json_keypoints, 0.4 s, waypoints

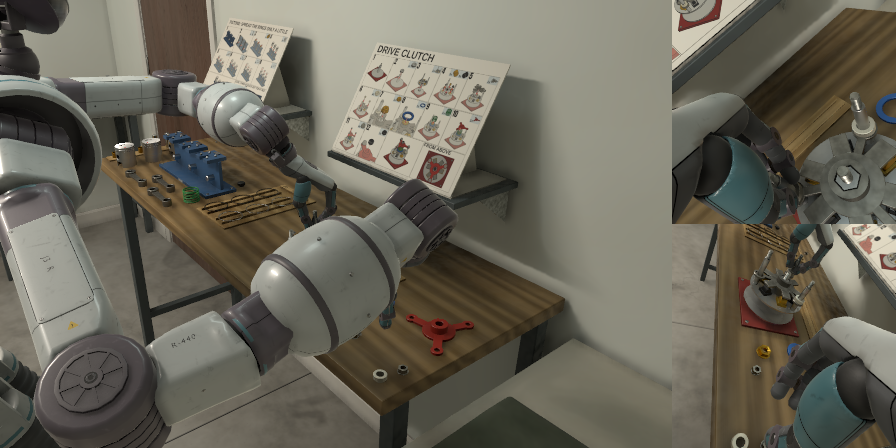R 495 -570 153, 0 -1 -100, 50 87 -1, 28, tips 21 34 153, 34 82 154, 9 82 154. L 630 -166 127, -7 0 -100, -97 25 7, 3, tips 22 -47 152, 34 -71 154, 9 -70 153. Base. Camera -63 -1185 702, 54 73 -42, 80 -60 0
{"right": {"points": [494.5, -568.6, 273.0, 482.9, -590.5, 153.1, 507.1, -548.8, 152.8], "thumb": [21.5, 33.6, 153.4], "index": [34.1, 82.1, 154.4], "middle": [8.6, 82.2, 154.4]}, "left": {"points": [639.2, -166.1, 246.6, 619.3, -163.4, 127.7, 641.2, -169.1, 126.1], "thumb": [21.9, -47.3, 152.1], "index": [33.6, -70.6, 154.0], "middle": [8.9, -70.2, 153.0]}, "base": [0.0, 0.0, 0.000]}

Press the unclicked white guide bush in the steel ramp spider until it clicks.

{"right": {"points": [495.0, -568.7, 272.8, 483.3, -590.9, 153.0, 507.7, -548.7, 152.7], "thumb": [21.6, 33.0, 152.7], "index": [34.1, 82.2, 154.4], "middle": [8.5, 82.1, 154.4]}, "left": {"points": [638.8, -167.0, 233.3, 620.7, -163.8, 114.3, 640.0, -168.9, 112.9], "thumb": [21.8, -51.7, 151.2], "index": [32.6, -68.3, 153.9], "middle": [8.7, -68.1, 152.3]}, "base": [0.1, 0.0, 0.000]}
